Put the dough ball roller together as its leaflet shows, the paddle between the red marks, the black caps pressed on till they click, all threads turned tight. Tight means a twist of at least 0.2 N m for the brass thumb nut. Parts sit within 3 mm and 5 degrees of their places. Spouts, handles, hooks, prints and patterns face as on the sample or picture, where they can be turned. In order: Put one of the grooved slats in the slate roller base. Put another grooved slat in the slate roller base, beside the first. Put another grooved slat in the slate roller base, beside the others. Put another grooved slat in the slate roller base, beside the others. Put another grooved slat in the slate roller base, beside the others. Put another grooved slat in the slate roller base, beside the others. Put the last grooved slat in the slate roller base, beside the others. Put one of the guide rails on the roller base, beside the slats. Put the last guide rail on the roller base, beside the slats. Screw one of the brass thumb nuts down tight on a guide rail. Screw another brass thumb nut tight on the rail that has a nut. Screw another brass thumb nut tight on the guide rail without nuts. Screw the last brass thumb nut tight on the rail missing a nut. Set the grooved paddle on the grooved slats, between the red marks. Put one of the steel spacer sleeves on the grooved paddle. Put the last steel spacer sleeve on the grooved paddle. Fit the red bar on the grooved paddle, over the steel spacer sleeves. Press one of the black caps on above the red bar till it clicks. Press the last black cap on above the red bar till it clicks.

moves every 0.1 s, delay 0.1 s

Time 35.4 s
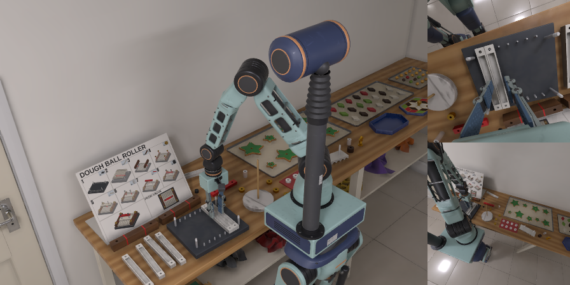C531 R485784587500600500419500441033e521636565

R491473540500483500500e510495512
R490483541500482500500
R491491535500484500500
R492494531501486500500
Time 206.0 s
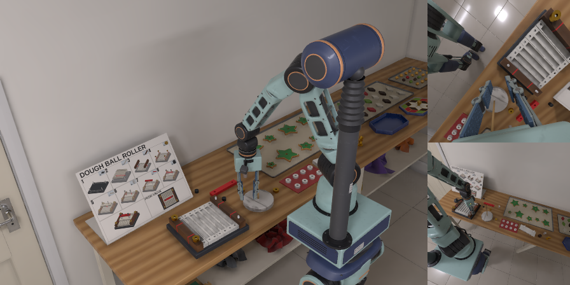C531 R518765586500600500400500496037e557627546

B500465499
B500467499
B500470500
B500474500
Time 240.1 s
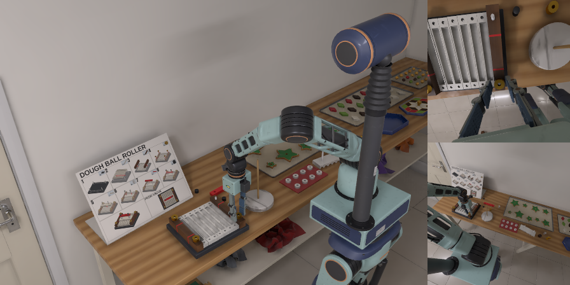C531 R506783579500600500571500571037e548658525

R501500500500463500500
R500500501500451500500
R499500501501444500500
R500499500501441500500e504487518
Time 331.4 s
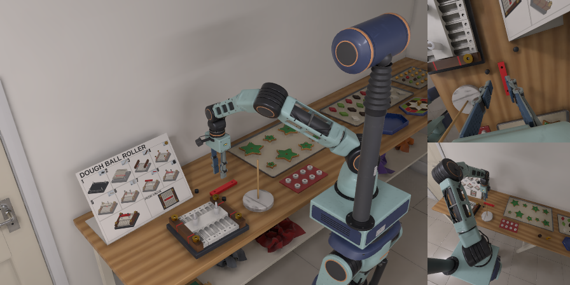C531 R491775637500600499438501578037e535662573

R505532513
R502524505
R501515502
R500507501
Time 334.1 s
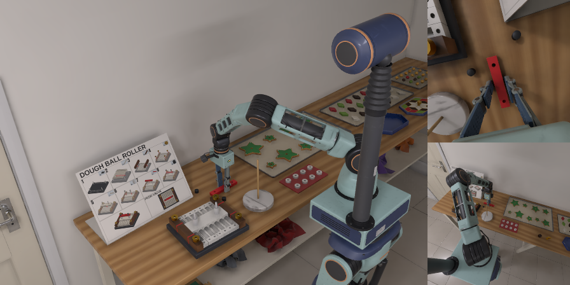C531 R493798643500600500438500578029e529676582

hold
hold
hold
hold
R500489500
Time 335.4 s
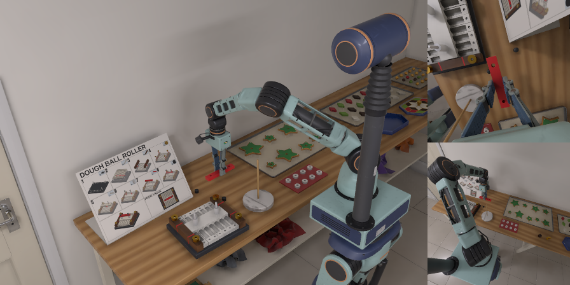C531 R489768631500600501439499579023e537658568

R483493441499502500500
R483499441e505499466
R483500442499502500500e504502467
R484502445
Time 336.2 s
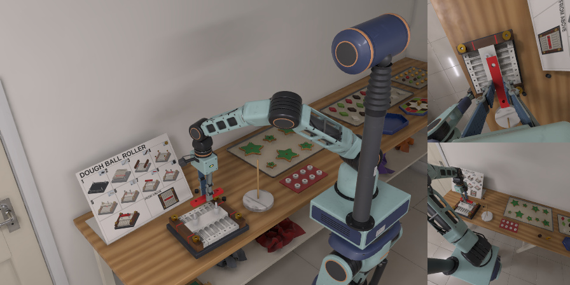C531 R477764585500600500443500582023e543656542

R498509493
R499506498
hold
R500500500
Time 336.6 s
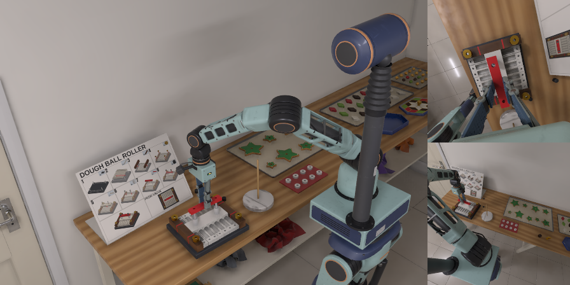C531 R475768580500600500443500582023e542657540

hold
hold
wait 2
R500502500
R500505500
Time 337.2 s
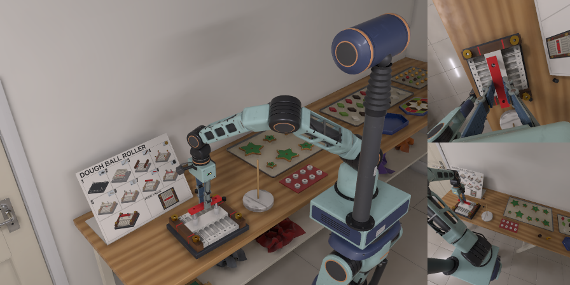C531 R475768580500600499443500582023e542657540

R500508500
R500508500
R500505500
hold
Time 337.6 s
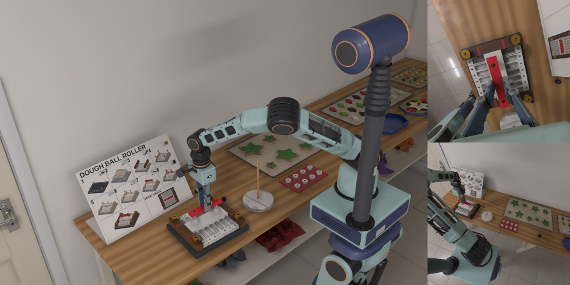C531 R475771580500600499443501582023e541659540

hold
R500505501
R500511501
R500512500
R499508499
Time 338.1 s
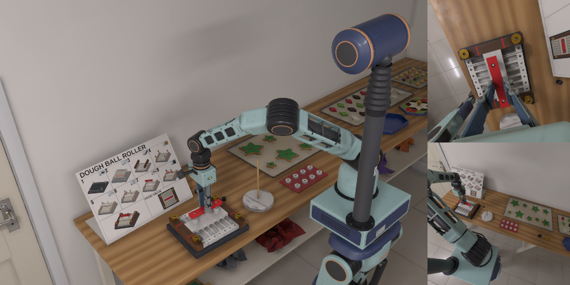C531 R475773580500600499443500582023e540660540

hold
R500501500
hold
hold
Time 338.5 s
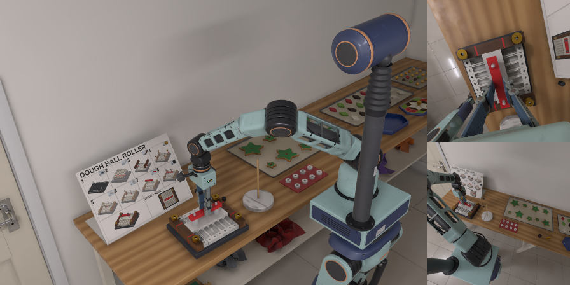C531 R475775580500600500443500582023e539661540

R500501500500500500510
hold
hold
hold
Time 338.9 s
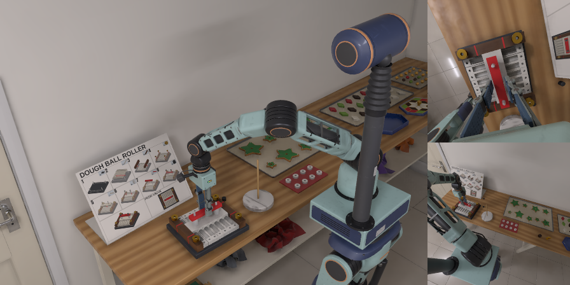C531 R475776580500600500443500582033e539661540

hold
hold
R500488500
R500477502
R499474509
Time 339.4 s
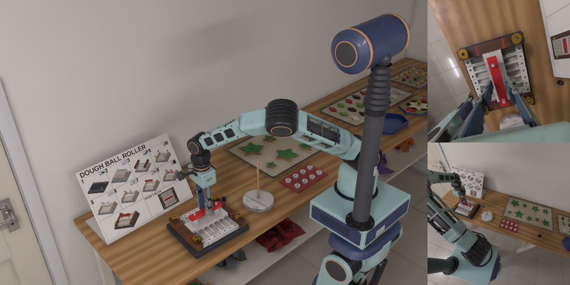C531 R475772580500600500443500582033e540660540

R497479519
R493488537500501500500
R490496551e483513527
R489500559500501499500
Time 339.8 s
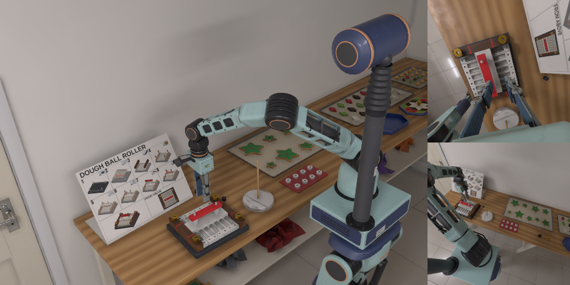C531 R473765591500600500443500582033e540658545

R489501561
R489500563501501501500
R489500562501501501500
R489500558
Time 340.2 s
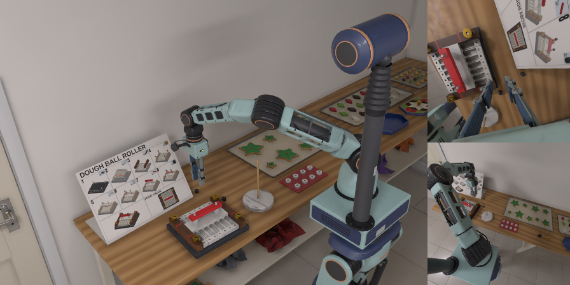C531 R468765618501600500445500583033e532666561

R490502552
R493507540500501501500
R495515529
R496529515
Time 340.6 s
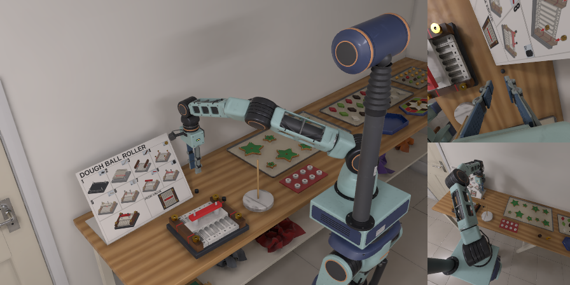C531 R464767638501600500446501584033e528677580

R498541506
R499542500e493520499
R500535500e494518497
R500526500
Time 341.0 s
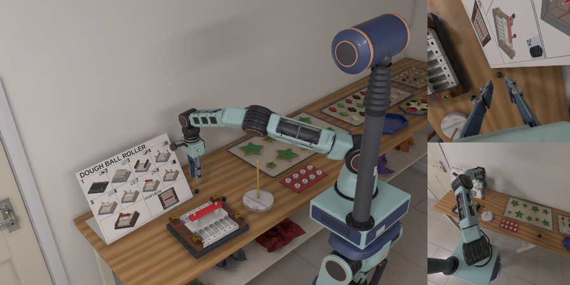C531 R463783641501600500446500584033e526686584

R500517500
R500507500
hold
hold
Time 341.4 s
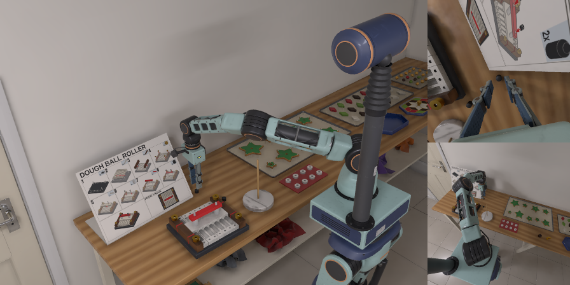C531 R463789641500600500446500584033e524691584

hold
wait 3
R499507500
R499513500
R499516500
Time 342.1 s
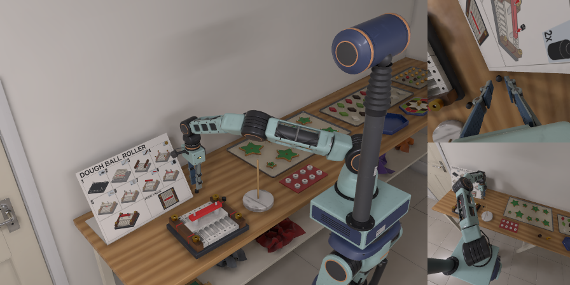C531 R463791640500600500446500584033e524691584

R499513500
R500511500
R500509500
R500506500
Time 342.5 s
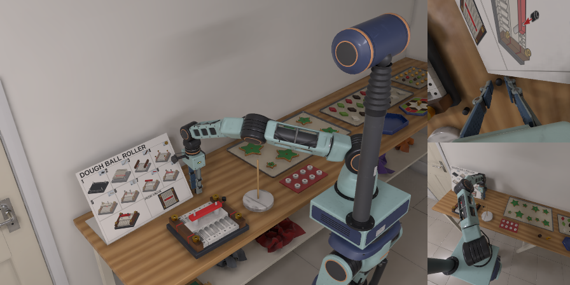C531 R463796640500600500446500584033e524695585

hold
hold
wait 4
R500500500500500500474
hold
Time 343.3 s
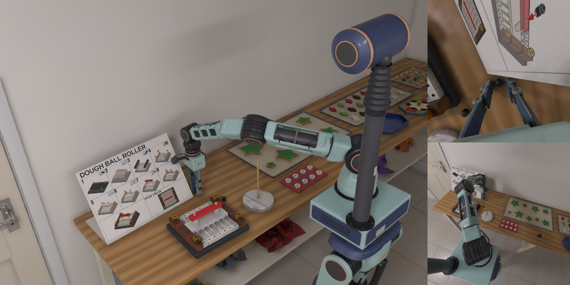C531 R463797640500600500446500584033e524695585

hold
hold
hold
hold
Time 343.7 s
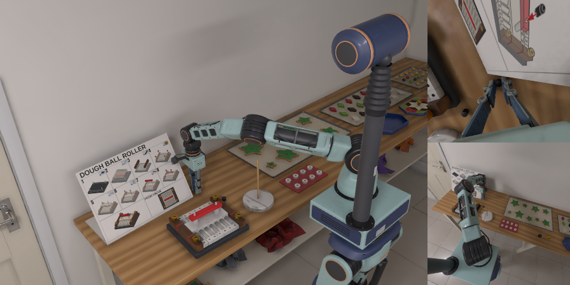C531 R463797640500600500446500584017e524695585

hold
hold
R500487500
R500472500
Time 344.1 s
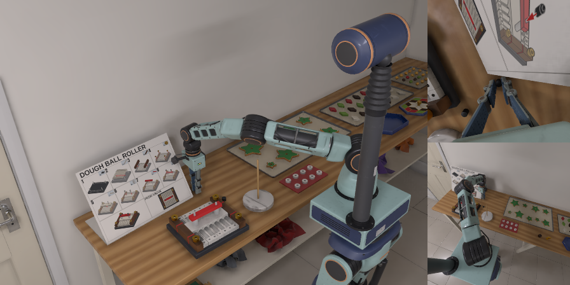C531 R463797640500600500446500584017e524695585

R501454500
R501444499
R501441493
R501447483500499499500
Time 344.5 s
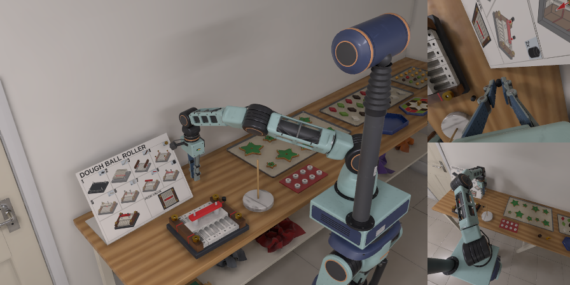C531 R463777640500600500446499584017e526685584

R501464465500497499500e506473469
R501481448500496499500
R500493437500496499500
R501498433500496499500
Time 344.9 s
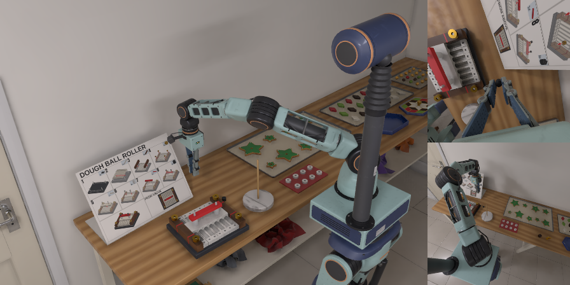C531 R463763623500600500442500581017e529672571

R502501433500495500500
R502501432499495500500
R501500434499495499500e512491462
R501501438499496499500
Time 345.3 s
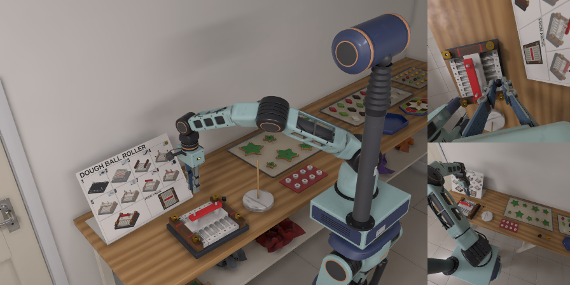C531 R465763594500600500436500577017e534663553

R501504449500497500500
R501506462500497500500
R500509478
R499511490
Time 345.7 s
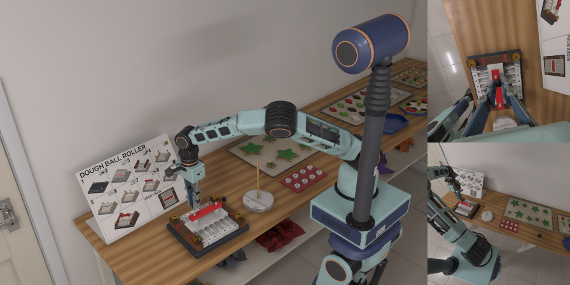C531 R465765574500600501433499574017e539662540

R500508497499500500500
hold
R500500501
hold
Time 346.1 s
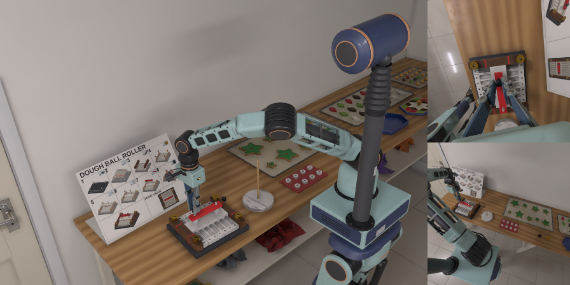C531 R465767572500600500433500574017e538663539

hold
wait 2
R500503500
R500506499
R500507499
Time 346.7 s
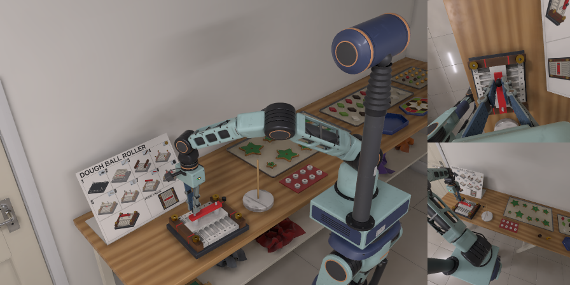C531 R465768573500600500433500574017e538663539

R500507500
hold
hold
hold
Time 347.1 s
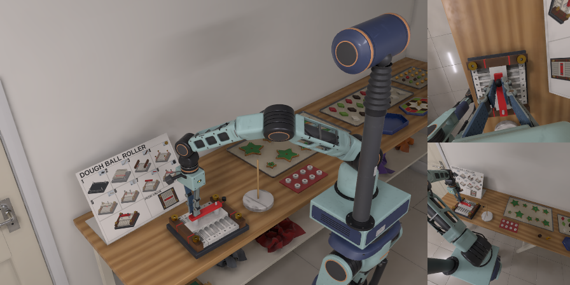C531 R465771573500600500433500574017e537664539

hold
R500504500
R500507500
R500509500
R500511500
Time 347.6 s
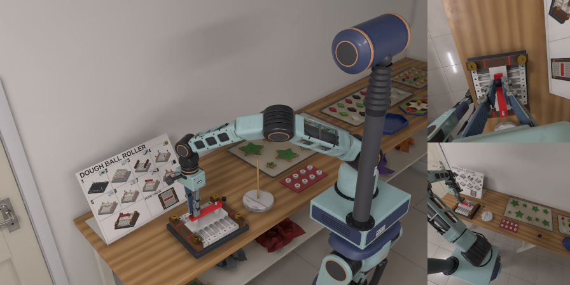C531 R465771573500600500433500574017e537664539

R500514500
R500516500
R500516500
hold
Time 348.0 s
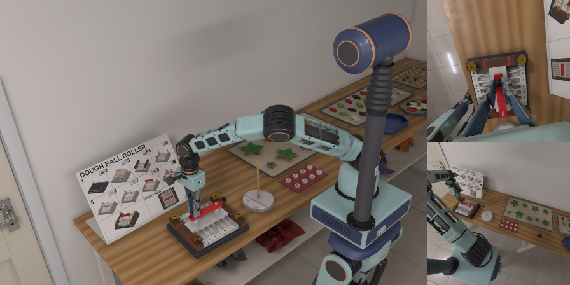C531 R465772573499600500432500574017e537665539

hold
hold
R500507500
R500502500
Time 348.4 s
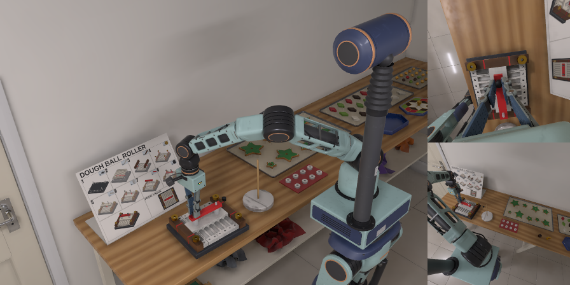C531 R465773573500600500433500574016e537665539

R500498500
R500495500
hold
R500496499
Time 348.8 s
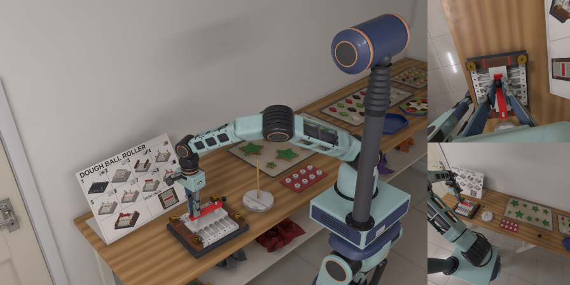C531 R465772573500600500433500574016e537664539

hold
hold
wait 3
R500502500
R500506500
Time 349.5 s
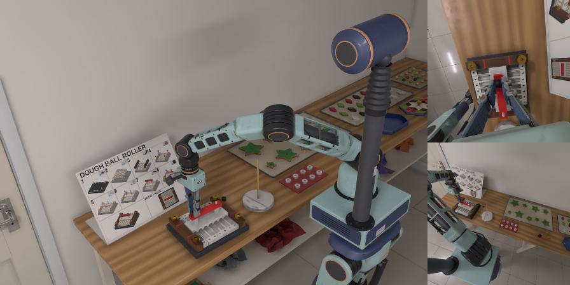C531 R465771573500600500433500574016e537664539

hold
R500502500
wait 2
R500502500500500500511
hold
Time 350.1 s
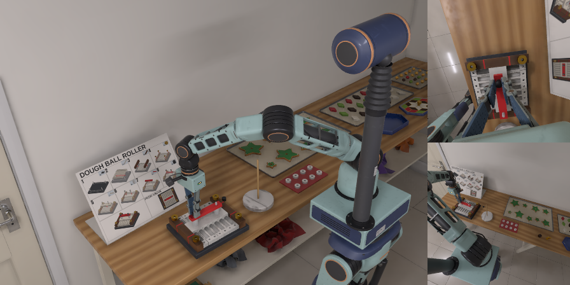C531 R465773573500600500433500574016e537665539

hold
hold
hold
hold
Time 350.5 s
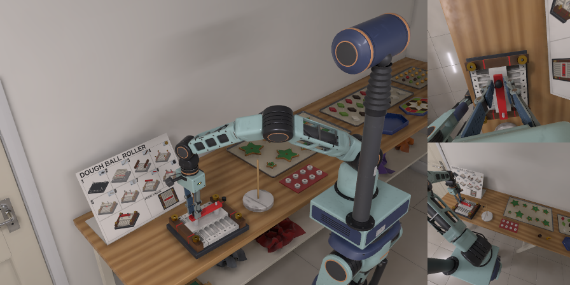C531 R465773573500600500433500574028e537665539

hold
hold
R500491500
R501481501e505493498
R504470507e509487501
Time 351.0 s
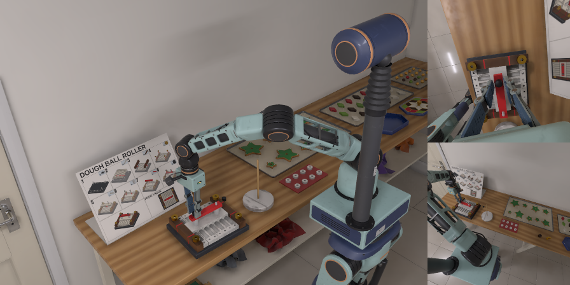C531 R465771573500600500433500574028e537664539

R508464514500499500500e511482506
R513468523e511481510
R516476529500499500500e509484512
R515486528500498499500
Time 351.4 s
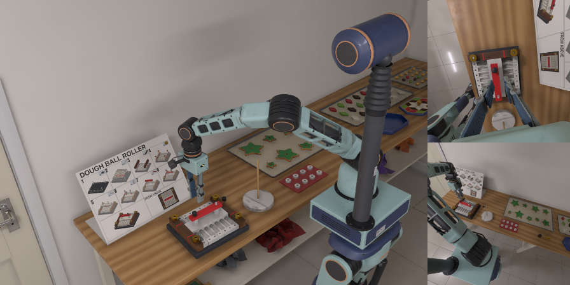C531 R469757580500600500432500573028e542657541

R514493527500498499503
R517499533500498500500
R522504541500498500500
R524511543500498500500
